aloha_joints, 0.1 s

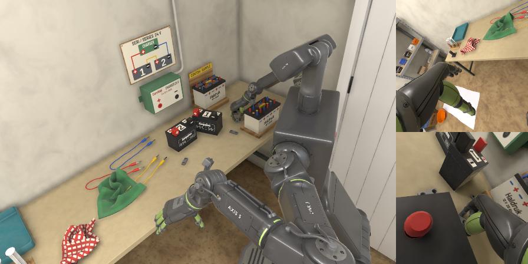R joints 71 81 -110 78 134 -21 -54, 426 -523 18, 0 0 -100, 96 29 0, 6, tips 15 32 124, 15 62 126, 7 44 66, -9 41 59, -21 40 53. L joints 60 118 -49 142 81 -64 52, 298 399 305, -1 1 -100, -96 -29 1, 96, tips 15 12 123, 21 -106 124, 4 -106 125, -13 -107 122, -28 -104 102. Torso joints 447. Base. Camera -21 816 1040, 37 -70 -61, -91 -40 -10
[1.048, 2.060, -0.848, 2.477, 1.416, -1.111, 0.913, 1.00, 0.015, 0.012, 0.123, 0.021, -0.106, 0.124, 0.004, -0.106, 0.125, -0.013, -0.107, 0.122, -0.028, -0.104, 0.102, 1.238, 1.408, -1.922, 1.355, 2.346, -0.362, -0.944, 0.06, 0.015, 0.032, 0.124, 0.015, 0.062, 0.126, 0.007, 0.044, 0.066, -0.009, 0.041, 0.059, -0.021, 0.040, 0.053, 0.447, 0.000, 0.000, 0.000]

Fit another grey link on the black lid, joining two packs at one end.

[1.048, 2.062, -0.849, 2.477, 1.416, -1.110, 0.912, 1.00, 0.015, 0.012, 0.123, 0.021, -0.106, 0.124, 0.004, -0.106, 0.125, -0.013, -0.107, 0.122, -0.028, -0.104, 0.102, 1.349, 1.469, -1.937, 1.429, 2.153, -0.430, -0.761, 0.00, 0.015, 0.039, 0.122, 0.017, 0.055, 0.123, 0.007, 0.044, 0.064, -0.010, 0.041, 0.058, -0.021, 0.040, 0.053, 0.447, 0.000, 0.000, 0.000]
